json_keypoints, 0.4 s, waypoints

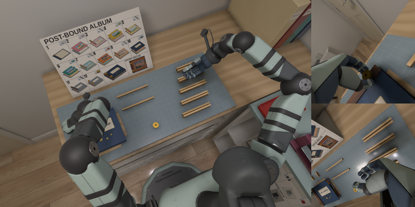R 508 -172 188, -2 96 -28, 16 -28 -95, 17, tips 13 24 104, 17 54 105, 3 54 105, -11 55 102. L 506 329 63, 0 0 -100, -12 -99 0, 21, tips 12 -23 105, 20 -56 105, 5 -56 106, -8 -34 56. Base. Camera 154 119 952, 33 -15 -93, -40 -92 1
{"right": {"points": [509.5, -287.6, 221.6, 504.7, -167.3, 205.6, 510.6, -177.6, 170.1], "thumb": [12.8, 24.0, 104.1], "index": [17.4, 54.0, 105.5], "middle": [3.2, 54.1, 105.4], "ring": [-10.7, 54.9, 101.7]}, "left": {"points": [506.5, 328.9, 182.9, 503.6, 308.6, 62.9, 508.3, 349.2, 62.9], "thumb": [12.4, -22.8, 104.7], "index": [19.7, -56.4, 105.1], "middle": [5.3, -56.2, 105.6], "ring": [-8.3, -34.1, 55.6]}, "base": [0.0, 0.0, 0.000]}

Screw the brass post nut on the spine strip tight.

{"right": {"points": [509.5, -287.8, 221.5, 504.7, -167.4, 205.8, 510.7, -177.9, 169.6], "thumb": [13.0, 24.1, 104.2], "index": [18.1, 54.8, 105.2], "middle": [3.2, 53.7, 105.4], "ring": [-11.5, 55.2, 102.6]}, "left": {"points": [506.6, 329.0, 182.9, 498.6, 319.7, 62.9, 513.4, 338.2, 62.8], "thumb": [13.7, -35.2, 100.7], "index": [18.9, -52.2, 103.8], "middle": [4.7, -48.9, 102.6], "ring": [-8.3, -34.1, 52.6]}, "base": [0.5, -0.7, 0.000]}
